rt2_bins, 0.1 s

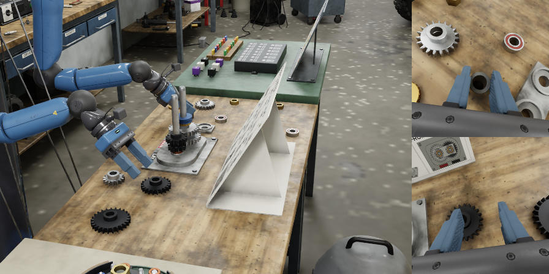R 504 -184 81, 73 -10 -68, -13 -99 0, 54. L 470 339 35, 64 36 -68, 50 -87 0, 31. Base. Camera 1013 -1299 734, -26 87 -43, 96 28 -2

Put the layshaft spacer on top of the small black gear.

0 128 128 128 128 128 128 109 128 128 132 128 128 128 255 128 128 128
